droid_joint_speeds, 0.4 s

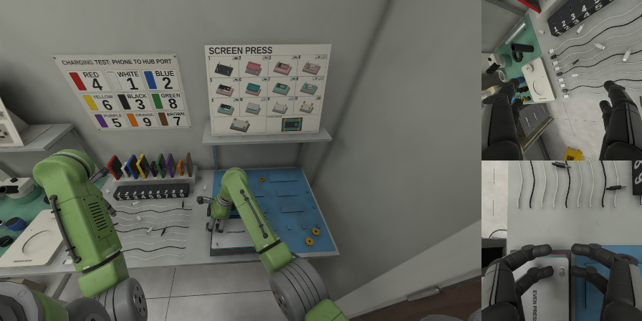R joints -30 -3 68 42 61 -119 68, 469 130 61, -5 38 -93, 99 11 0, 26, tips 18 -21 131, 18 21 130, -18 20 130, -18 -20 130. L joints 33 -28 95 65 114 132 162, 417 505 223, 19 47 -86, -26 -82 -50, 126, tips 18 74 147, 18 -74 146, -18 -74 146, -18 74 147. Torso joints 662. Base. Camera 116 5 715, 74 3 -68, 4 -100 0

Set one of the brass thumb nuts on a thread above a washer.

[0.00, 0.01, 0.19, -0.07, 0.12, -0.19, 0.16, 0.79, 0.000, 0.000, 0.000, 0.000, 0.000, 0.000, 0.000, 0.000, 0.000, 0.000, 0.000, 0.000, 0.00, 0.00, 0.00, 0.00, 0.00, 0.00, 0.00, 0.00, 0.000, 0.000, 0.000, 0.000, 0.000, 0.000, 0.000, 0.000, 0.000, 0.000, 0.000, 0.000, 0.000, 0.000, 0.000, 0.000]
